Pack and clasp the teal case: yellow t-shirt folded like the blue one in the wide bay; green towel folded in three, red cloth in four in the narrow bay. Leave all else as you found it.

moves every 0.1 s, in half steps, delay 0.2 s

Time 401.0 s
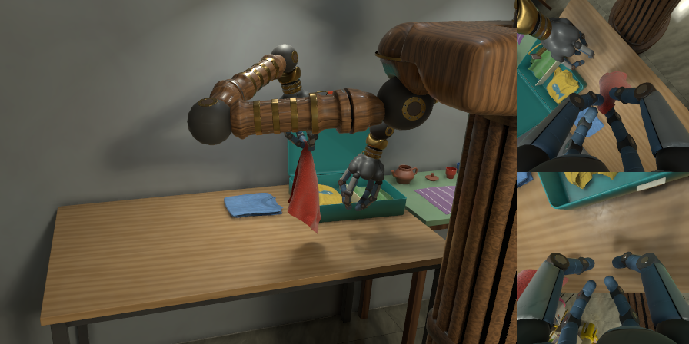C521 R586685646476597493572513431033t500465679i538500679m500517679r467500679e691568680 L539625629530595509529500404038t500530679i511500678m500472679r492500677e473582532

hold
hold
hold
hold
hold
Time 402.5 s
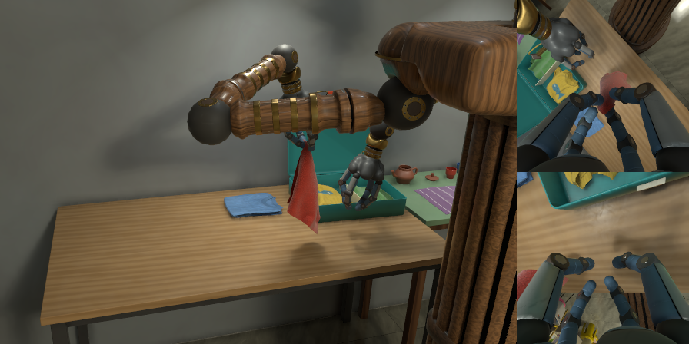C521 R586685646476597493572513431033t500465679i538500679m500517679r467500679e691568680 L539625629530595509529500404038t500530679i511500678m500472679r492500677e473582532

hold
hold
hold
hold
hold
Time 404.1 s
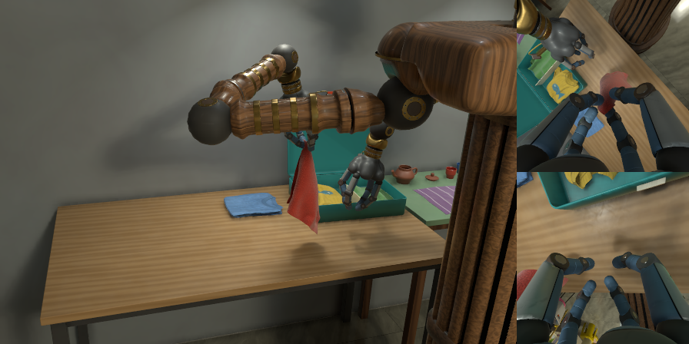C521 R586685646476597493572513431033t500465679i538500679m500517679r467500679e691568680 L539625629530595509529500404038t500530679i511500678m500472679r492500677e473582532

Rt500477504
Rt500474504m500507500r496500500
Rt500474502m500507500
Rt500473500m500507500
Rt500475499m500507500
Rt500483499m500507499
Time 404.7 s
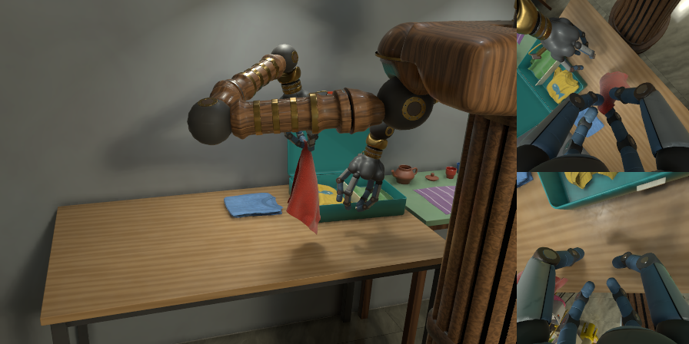C521 R586685646476597493572513431075t500432683i538500679m500526679r463500679e691568680 L539625629530595509529500404038t500530679i511500678m500472679r492500677e473582532

Rt500487499m500507499
Rt500490499m500507499
Rt500492499m500509500
Rt500492500m500510501
Rt500493500m500511501
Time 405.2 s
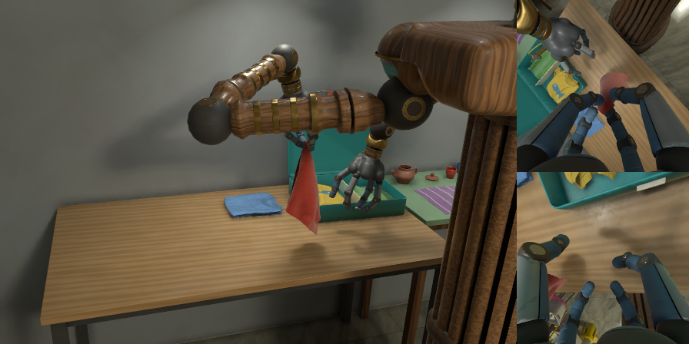C521 R586685646476597493572513431112t500405681i538500679m500536678r463500679e691568680 L539625629530595509529500404038t500530679i511500678m500472679r492500677e473582532

Rt500493499m500509501
Rt500491498
R502498498500500502500t500491498
R502498496t500492498 L504498498500496500500
R504498496500498504500t500494498 L504498498498492500500
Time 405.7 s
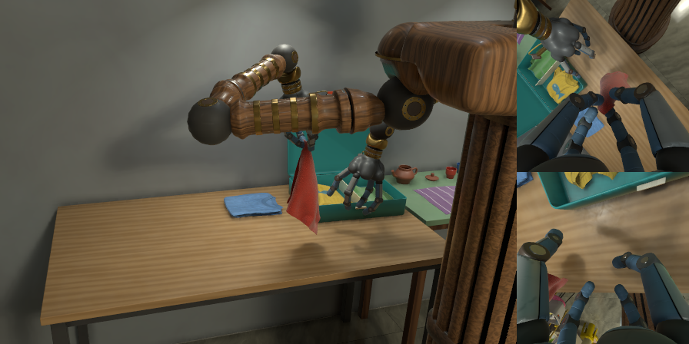C521 R586685646475597493572513431138t500392680i538500679m500549679r463500679e691568680 L539625629530595509529500404038t500530679i511500678m500472679r492500677e473582532

R504498496502498506500 L502498498498490502500
R504498494502498506500 L502498500498490502500
R504498494502496506500 L504498498496488500500
R504498494502496506500 L504498498496486500500
R504498492502496506500 L502498498496486500500
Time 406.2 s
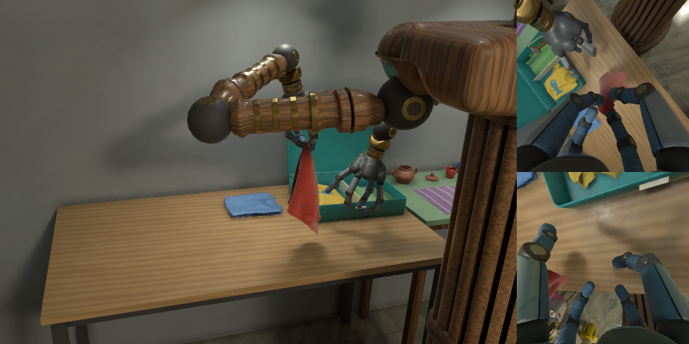C521 R586685645471596493572517433146t500384678i538500679m500549679r463500679e694568680 L539625629529595510537498407038t500530679i511500678m500472679r492500677e473580532

R504496492502496508500 L502498498496484500500
R504496492502494510500 L504498498494482500500
R504498492502494510500 L504498498494480500500
R504498492502494510500 L504498498494478500500
R502498492504494512500 L502498498494476500500
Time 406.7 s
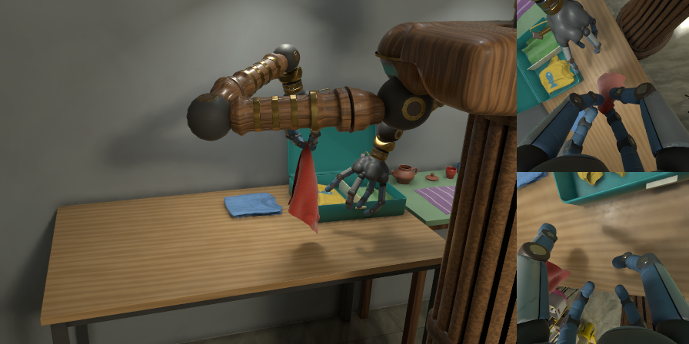C521 R586684644465593493574523437146t500384677i538500679m500549679r463500679e699571680 L539625629528596509551493414038t500530679i511500678m500472679r492500677e473578532

R502496490504494512500 L502498498494476500500
R502496490504494512500 L504498498494476502500
R502498490504494512500e518512498 L504498498494476502500
R504498490502494512500e522510499 L504498498494476500500
R502496492502494512500 L502496498492476500500
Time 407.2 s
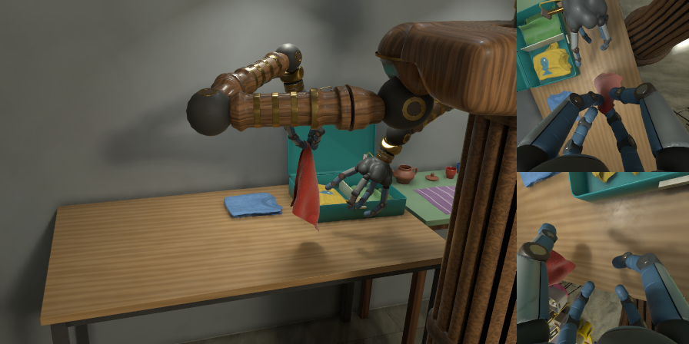C521 R586684642455589494574533442146t500384677i538500679m500549679r463500679e705575680 L539625629525596510570489429038t500530679i511500678m500472679r492500677e473575532

R502496492504494512500 L502496498492476500500
R502498488504494512500 L504498498494478500500
R502498490504494512500 L504500498494478500500
R500498490504494512500 L504498498494476500500
R502498490502494512500 L502498500494476500500
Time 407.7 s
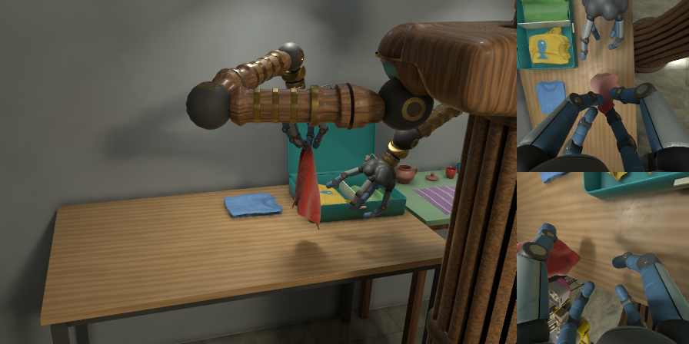C521 R586683639446584493574543448146t500384677i538500679m500549679r463500679e712581679 L539625629524597509584484447038t500530679i511500678m500472679r491500677e472572533

R502498490502492512500 L502498500494476500500
R502500490504492512500 L504498498492476500500
R500498490504494512500 L504498498492476500500
R500498492504494512500 L502498500494476502500e500494512
R500498492504494512500 L502496498494476502500
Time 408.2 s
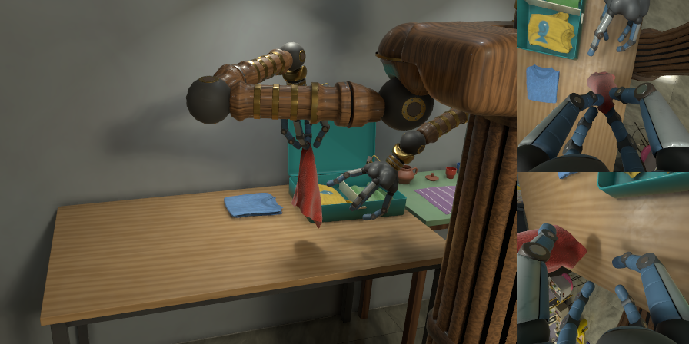C521 R585683637438578491572552454146t500384677i538500679m500549679r463500679e719587677 L539625629522597507593481470038t500530679i511500678m500472679r491500677e472568534

R500500490502494512500 L504496498494476500500
R502500490502494512500 L504498498494476500500
R502500490506494510500e526536485 L502500498494476500500
R500500490508496510500e531554477 L502498498496476502500
R498500490508498512500e531558473 L504498498496476502500
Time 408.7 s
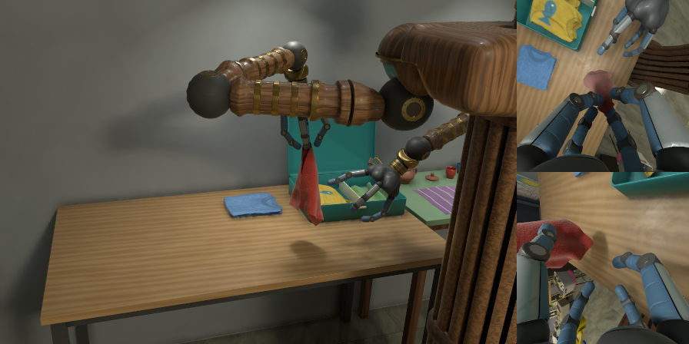C521 R585683635430570490568562461146t500384677i538500679m500549679r463500679e726596674 L539625629520598506598480496038t500530679i511500678m500472679r491500677e472566535

R500500490508498512500e529554473 L504498498496476502500
R500500490508498512500e529554471 L502498498496476502500
R498500490508498512500e527554469 L502498498496476500500
R498498490510496512500e523552467 L504498498496476500500
R498500490510496512500e523550467 L504498498496476502500
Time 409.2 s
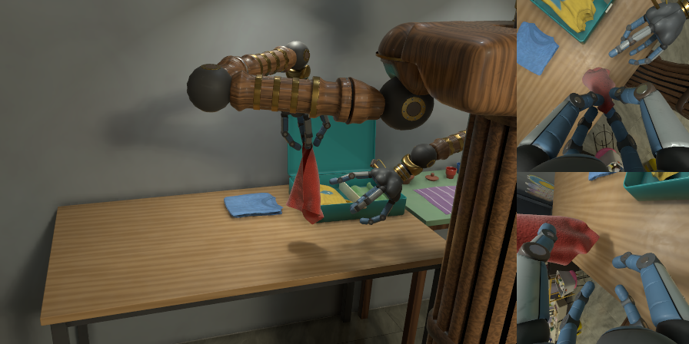C521 R584683633423563492562571466146t500384677i538500679m500549679r463500679e735611666 L539625629518598507597482518038t500530679i511500678m500472679r491500677e473562536

R498500490508498510500e521548467 L504498498496476502500
R496500490508498510500e517546466 L504496498496476502500
R496500490510498512500e517544464 L504498498496476502500
R496500490508498512500e517542464 L502498498496474500500
R496500490508498512500e515540464 L502498498496474500500
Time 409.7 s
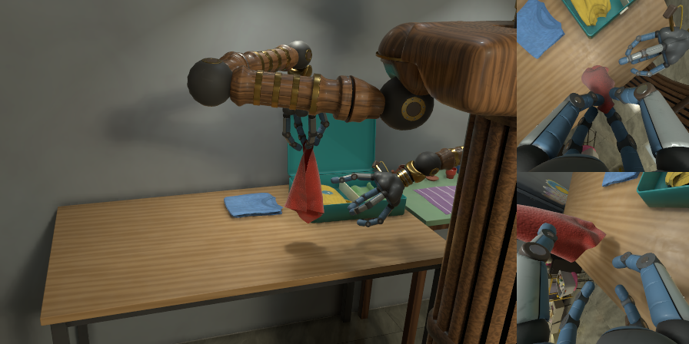C521 R582683630417556495555580475146t500384677i538500679m500549679r463500679e741625656 L539625629515599506590484541038t500530679i510500678m500472679r491500677e473558537

R496500490510496512500e513540464 L502498498496476502500
R496500488510496512500e511538464 L504498498496476502500
R496500490508498510500e509534466 L504498500496476502500
R494500490508498510500e507532466 L504498500496476502500
R494500490508498512500e507532466 L504498498496476502500
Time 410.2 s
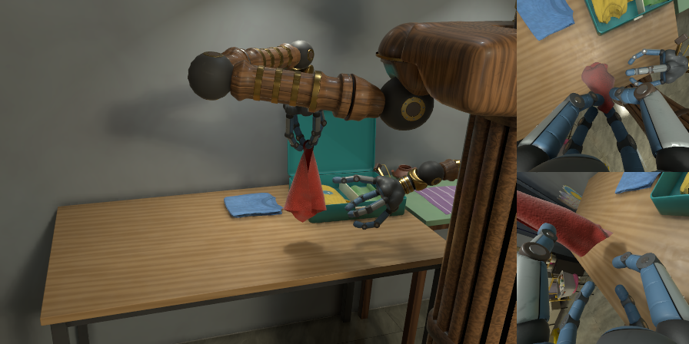C521 R580683628411546496546587483146t500384677i538500679m500549679r463500679e745636646 L539625629513599506577486562038t500530679i510500678m500472679r491500677e473555538

R494500490508498512500e505530468 L502498498496476502500
R494498490508496510500e503526472 L502498498496476500500
R496498492508496510500e503522474 L504498498496478500500
R496500492508498510500 L504498498498480502500
R496500492508498510500 L504498500498482502500
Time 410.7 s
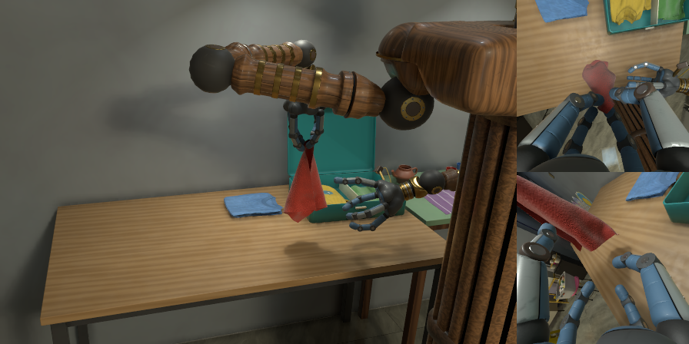C521 R578682625407537497537592491146t500384677i538500679m500549679r463500679e746644636 L539625629511599504561490579038t500530679i510500678m500472679r491500677e474552540

R496500492506498508500 L502498498496484500500
R496500494504498506500 L502498498498486500500
R496498494504498506500 L502498498498486502500
R498500494504500506500 L504498498498488502500
R500500494504500506500 L504498498498490500500
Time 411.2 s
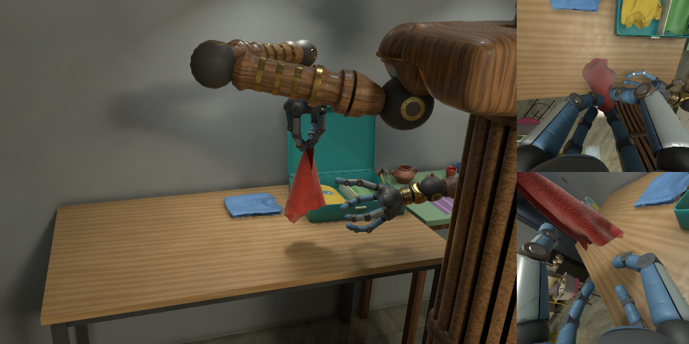C521 R576682624404529497529596498146t500384677i538500679m500549679r463500679e746648632 L539625629509600503546493588038t500530679i510500678m500472679r491500677e474549541

R500500494504498504500e498512486 L502498498498490500500
R498498496 L502498500500492502500
R500498498502500502500 L502498500500496502500
hold
hold
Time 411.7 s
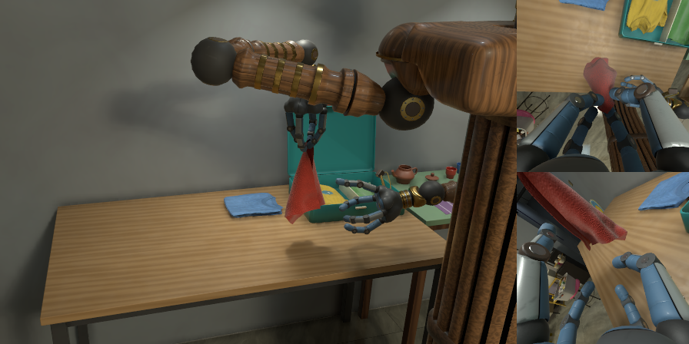C521 R575682623404526497526596500146t500384677i538500679m500549679r463500679e746651628 L539625629509600503539494592038t500530679i510500678m500472679r491500677e475548542

hold
hold
hold
L504498498
hold
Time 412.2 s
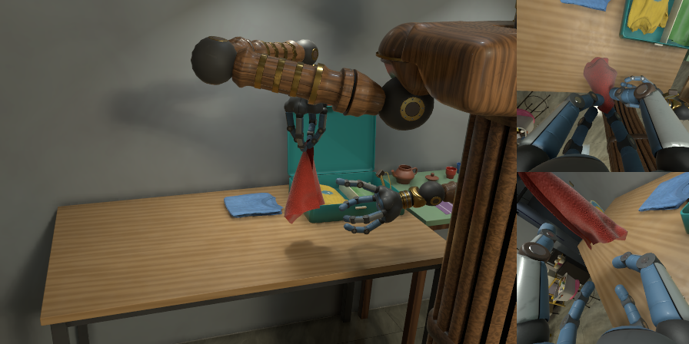C521 R575682623403526497526597501146t500384677i538500679m500549679r463500679e747651627 L539625629508600503539494592038t500530679i510500678m500472679r491500677e475548542

hold
hold
hold
hold
hold
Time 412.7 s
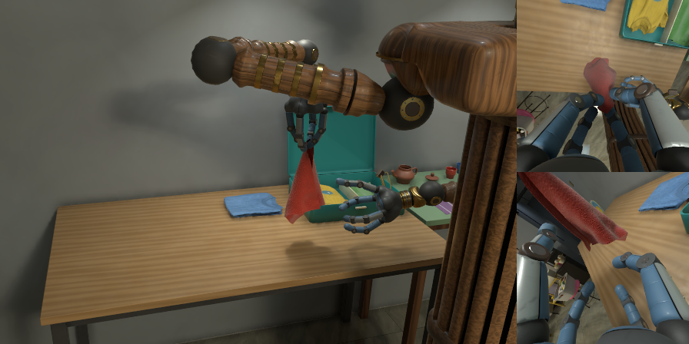C521 R575682623403526497526597501146t500384677i538500679m500549679r463500679e747651627 L539625629508600503539494592038t500530679i510500678m500472679r491500677e475548542

hold
Rt500493497i492500500r507500500
Rt500478487i493500501
Rt500477485i493500501
Rt500482487i492500500
Rt500486487i491500499
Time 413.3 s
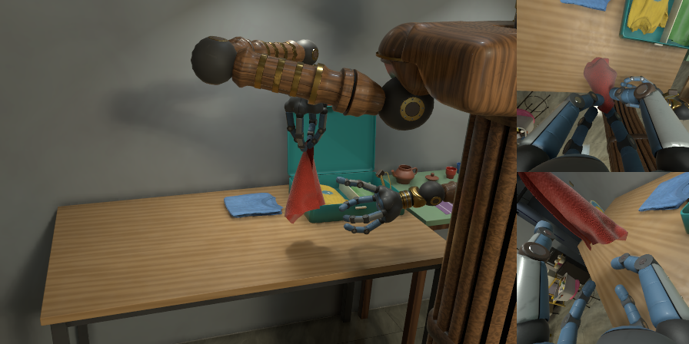C521 R575682623403526497526597501161t500370670i532500680m500549679r468500679e747651627 L539625629508600503539494592038t500530679i510500678m500472679r491500677e475548542

Rt500489490r501500500
hold
hold
hold
Rt500501500
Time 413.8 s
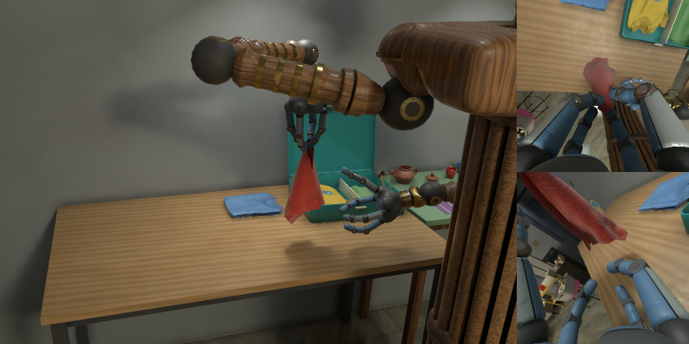C521 R575682623403526497526597501180t500350653i523500679m500549679r470500679e747651627 L539625629508600503539494592038t500530679i510500678m500472679r491500677e475548542

hold
R498496500502500502500 L502498498500496500500
R494494502t500497498e492512488 L502498498500494500500
R490492502504502502500e491518480 L502498498500492500500
R488488502506504504500t500499499 L504498498500490500500
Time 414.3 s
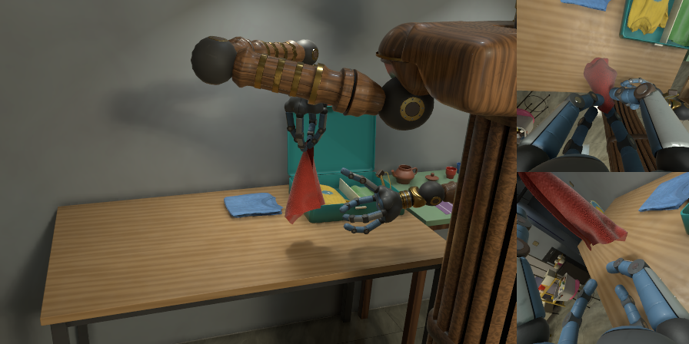C521 R574682623403525497525597501179t500351654i523500679m500549679r470500679e746652626 L539625629509600503537494593038t500530679i510500678m500472679r491500677e475548542

R486488504506504504500t500502501 L504498498500488500500
R484488506508504504500 L504498498500488500500
R486490506508504506500t500499499e485526472 L502498498500488500500
R486488504506504506500e485526468 L502498498500488500500
R484488504506504504500e483524472 L504496498500488500500
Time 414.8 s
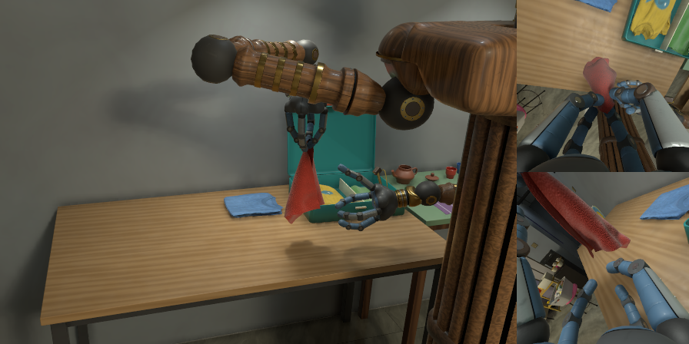C521 R570679624402522502522597506177t500353655i523500679m500549679r470500679e742658620 L539625629508600503528494596038t500530679i510500678m500472679r491500677e475547541

R484488506508504504500e481522475 L504498498500488500500
R486488506508504504500e481520475 L504498498500488500500
R486488504506504504500e481518475 L504498498500488500500
R486488502506504506500e481518475 L504498498500490500500
R486490504506504504500e481518477 L502498498500490500500
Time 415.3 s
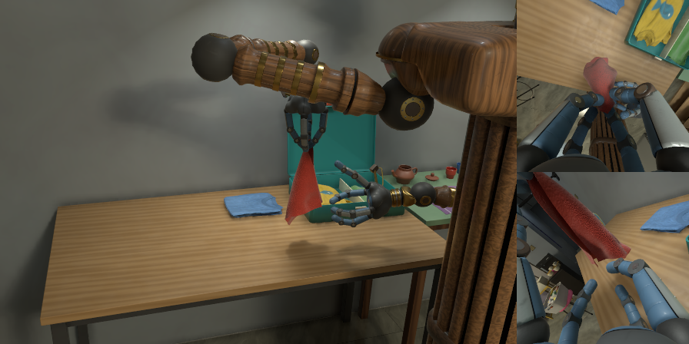C521 R565676626402518506518598512180t500350653i523500679m500550679r470500679e738664612 L539625629508600504516495599038t500530679i510500678m500472679r491500677e475546541

R490492502506502502500e484514482 L502498498502492500500
R494492500504502502500e488510486 L502498498502494502500
Re494506494
R502498500
hold
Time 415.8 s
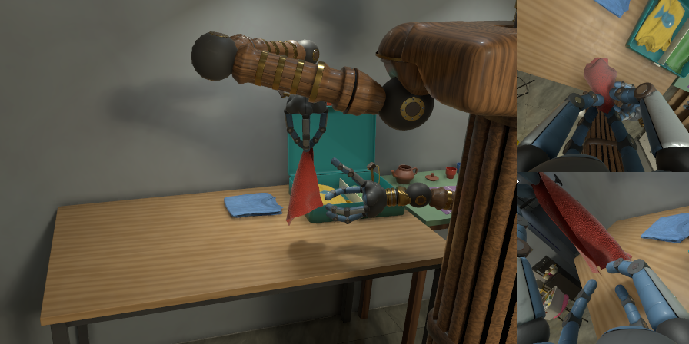C521 R562674627401514509516598516180t500350653i523500679m500549679r470500679e735667607 L539625629507600505509494599038t500530679i510500678m500472679r491500677e475545540

hold
hold
hold
hold
hold
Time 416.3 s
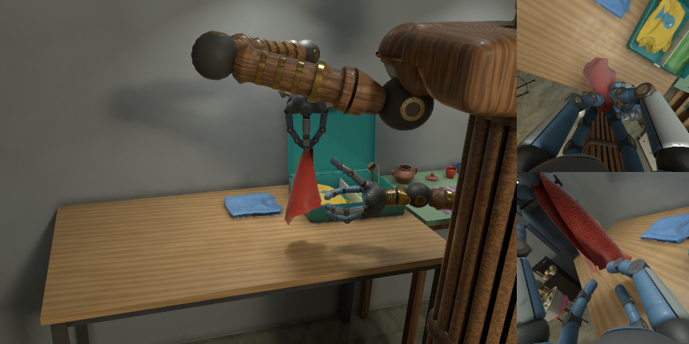C521 R562674627401514509516598516180t500350653i523500679m500550679r470500679e735667607 L539625629507600505509494599038t500530679i510500678m500472679r491500677e475545540

hold
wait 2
R498498494e494504494
R494498492e488508488
R490496490e484510486
R486496490e480512483
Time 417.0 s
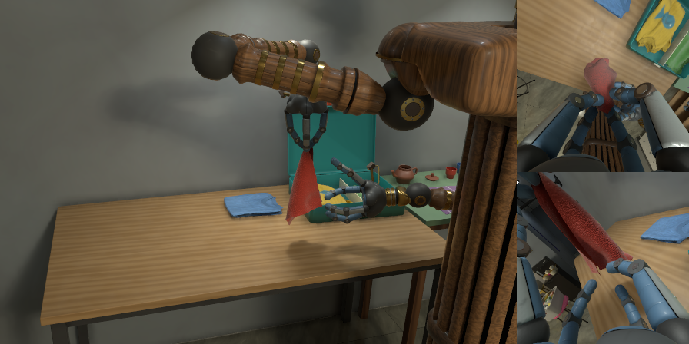C521 R561674627401514509516598516180t500350653i523500679m500550679r470500679e733668606 L539625629507600505509494599038t500530679i510500678m500472679r491500677e475545540

R484496490e478512483
R484496490e476512483
R484496492e476512483
R484496494e476512485
R484496496e476512485
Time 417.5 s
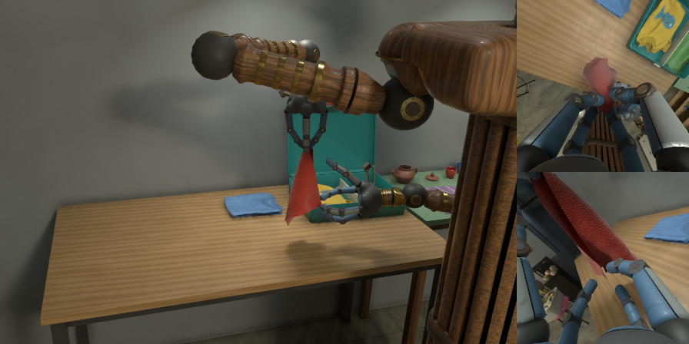C521 R556674624401514509516598515180t500350653i523500679m500550679r470500679e728672601 L539625629507600505509494599038t500530679i510500678m500472679r491500677e475545540

R482496496e474510485
R486498498e478508487
R490498498e482506490
Re490504494
hold
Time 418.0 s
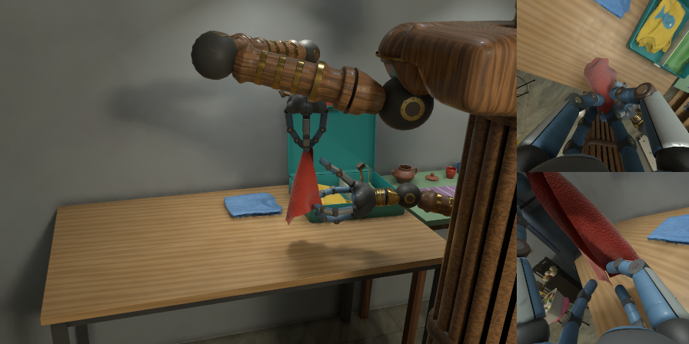C521 R551673624401514509516598516180t500350653i523500679m500550679r470500679e722674597 L539625629507600505509494599038t500530679i510500678m500472679r491500677e475545540

hold
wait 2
Ri493500500r507500500
hold
Ri493500500r507500500
Rr507500500
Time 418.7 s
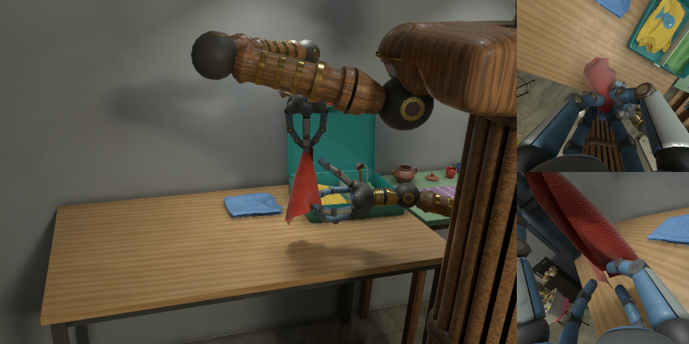C521 R551673624401514509516598516180t500350653i520500680m500550679r473500679e722674596 L539625629507600505509494599038t500530679i510500678m500472679r491500677e475545540

Rr506500500
hold
Rr503500499
hold
hold
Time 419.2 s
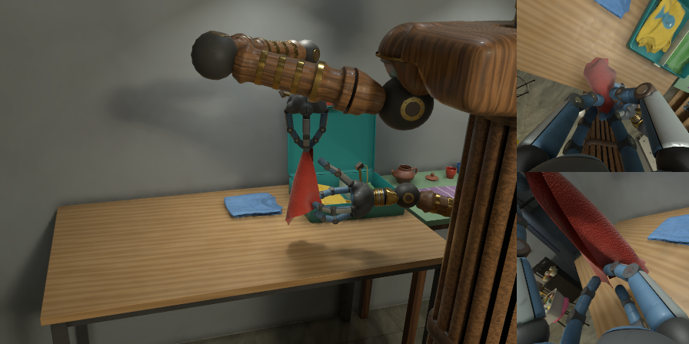C521 R551673624401514509516598515180t500350653i515500679m500550679r482500679e722674596 L539625629507600505509494599038t500530679i510500678m500472679r491500677e475545540

hold
Ri488500495r509500497
hold
Rr509500497
Rr509500497
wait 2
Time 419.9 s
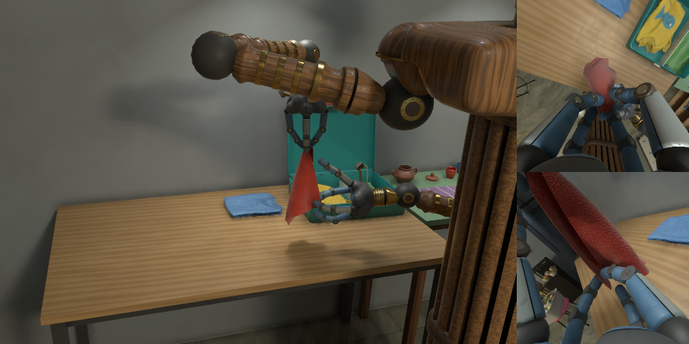C521 R551673624401514509516598515180t500350653i508500677m500550679r488500678e722674596 L539625629507600505509494599038t500530679i510500678m500472679r491500677e475545540

hold
Ri494500496
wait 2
Rt500521517m500493500r507500496
Rt500530521
Rt500527518
Rt500530514
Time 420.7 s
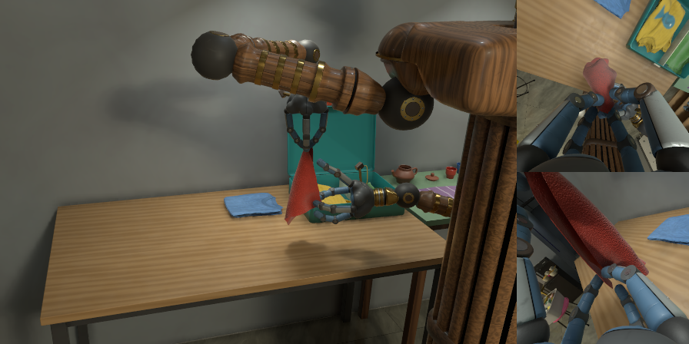C521 R551673624401514509516598515158t500367667i509500678m500545679r490500678e722674596 L539625629507600505509494599038t500530679i510500678m500472679r491500677e475545540

Rt500531511
Rt500531509
Rt500528505
Rt500522501
Rt500517499
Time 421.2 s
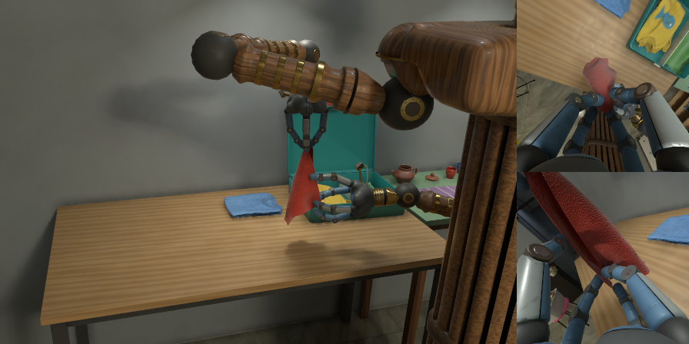C521 R551673624401514509516598515109t500414685i509500678m500543679r490500678e722674596 L539625629507600505509494599038t500530679i510500678m500472679r491500677e475545540

Rt500513498
Rt500513497
Rt500512496
Rt500510496
hold
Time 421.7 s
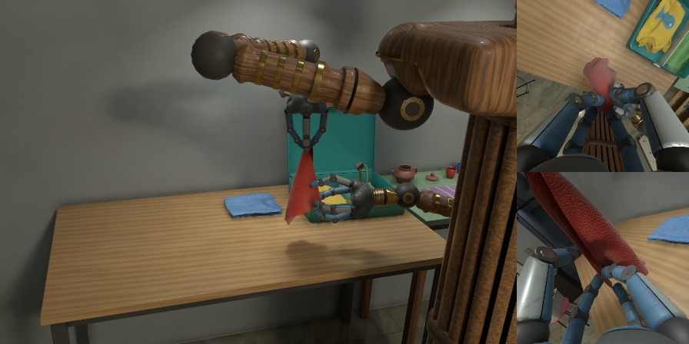C521 R551673624401514509516598515084t500439682i509500678m500543679r490500678e722674596 L539625629507600505509494599038t500530679i510500678m500472679r491500677e475545540

hold
Re502496518
hold
Re503492522
R504498500 L504498500
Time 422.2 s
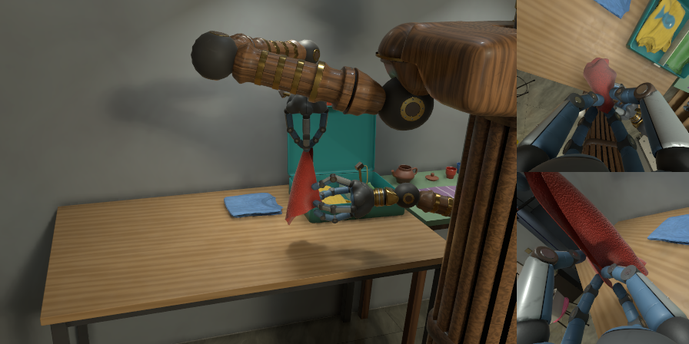C521 R551673623401514509516598515078t500445679i509500678m500543679r490500678e723674598 L539625629507600505509494599038t500530679i510500678m500472679r491500677e475545540

R506498500
R506498500500500498500 L504498500
R508496500 L506498500498498500500
R510494500498500496500 L506498502
R514496500496500494500 L506498504
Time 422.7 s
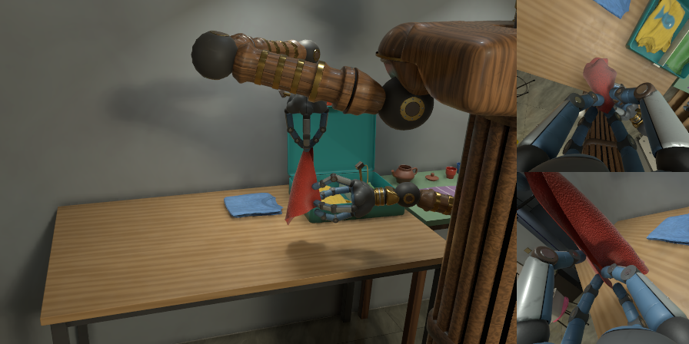C521 R552673624402515509517597515078t500445679i509500678m500543679r490500678e724673601 L540625630507600505508495600038t500530679i510500678m500472679r491500677e475545541

R516494502496500494500 L506498504500498500500
R516492502496500494500 L508498502
R518494502496500492500 L508498504500498500500
R520494503496500490500 L510498506500496502500
R522490505494502490500 L510498508
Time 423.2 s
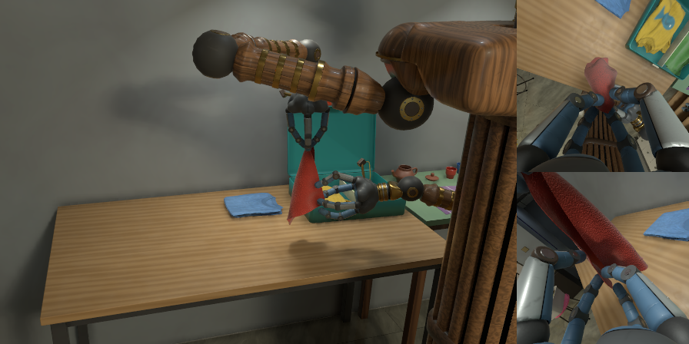C521 R556672625403522509523597512078t500445679i509500678m500543679r490500678e726672602 L541625631507600504507495600038t500530679i510500678m500472679r491500677e475545544

R522490505492502490500 L510498508498498500500
R522490505492502490500 L510498506498496500500
R524488505492502490500 L510498508500496502500
R526488505492502488500 L510498510500496502500
R526488505492502488500 L512498510498494500500
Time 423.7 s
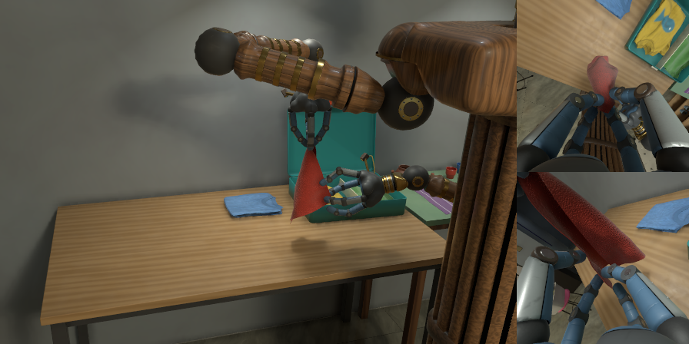C521 R561670627406532509533594505078t500445679i509500678m500543679r490500678e728671602 L543625634506600504503496600038t500530679i510500678m500472679r491500677e476543549

R526488507492504486500 L512498510
R528486505490504486500e488506494 L512498510500496502500
R528484505490506486500 L512498510500494502500
R528484505490506486500 L514498512
R528484505488506486500 L514498512498496500500
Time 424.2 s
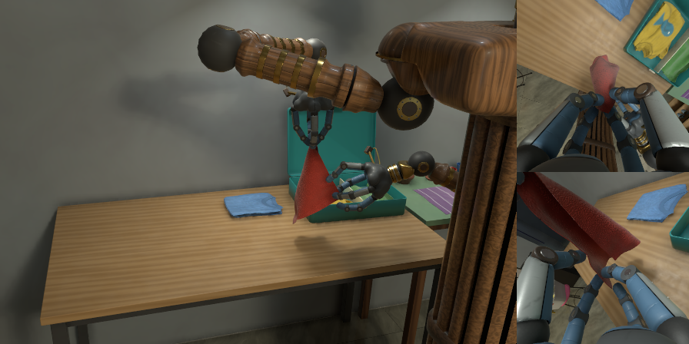C521 R568667629411545509545589496078t500445679i509500678m500543679r490500678e726672601 L545625637505600503498497600038t500530679i510500678m500472679r491500677e477542554

R528486505488508486500 L514500512498494502500
R526484503490508486500 L514500512498494502500
R526482501490508486500 L514498514500494500500
R526480501490510484500 L514498514500494500500
R524482499488510484500 L514500512498494502500
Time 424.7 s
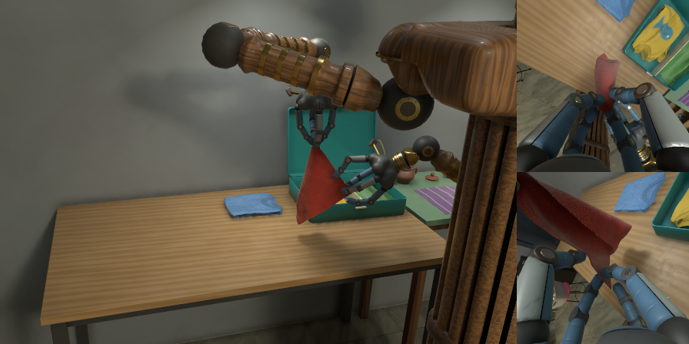C521 R576663630419558510556581483078t500445679i509500678m500543679r490500678e721673600 L548625641505600501493499600038t500530679i510500678m500472679r491500677e479542560

R522482497488512486500e445514477 L514500512498494502500
R522482497490512486500 L516500514498496502500
R522482495490514484500 L516500514500494500500
R522484493490514484500e463496527 L516502514500494500500
R518482488492514486500e488480568 L516502514498494502500
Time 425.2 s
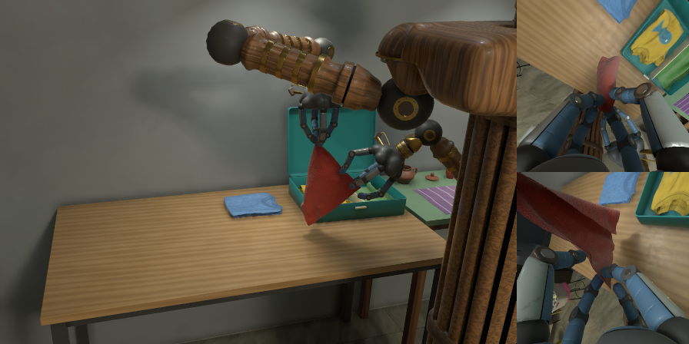C521 R583658630431571512565568467078t500445679i509500678m500543679r490500678e707676596 L551626646504600500487501599038t500530679i510500678m500472679r491500677e481541567

R516480490492514486500e494470590 L516502516498494502500
R516480490490516486500e489464594 L516502516498494500500
R512480488492516488500e486462592 L514502512498494500500
R508480486492516488500e480458587 L514502512500494502500
R508480486492516488500e474456581 L514502512500494502500
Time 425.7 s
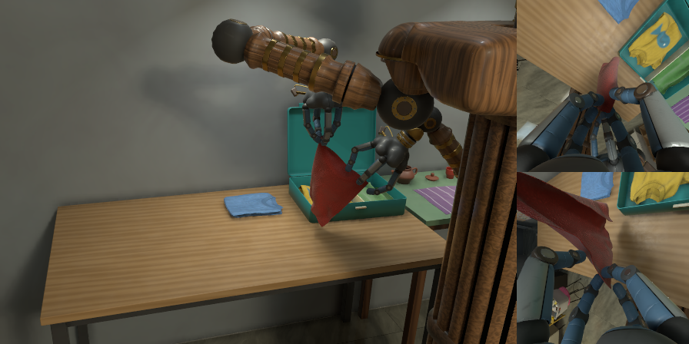C521 R587654628442580515567558454078t500445679i509500678m500543679r490500678e703669617 L554627650503600498482503598038t500530679i510500678m500472679r491500677e484541574

R506482486492516488500e470454575 L516504514500494500500
R504484488492516488500e466452569 L516504514498494500500
R502484488494516488500e462452565 L514504514498494502500
R502482488494516488500e460452559 L514506514
R500482488494518490500e462446559 L516506512500496502500
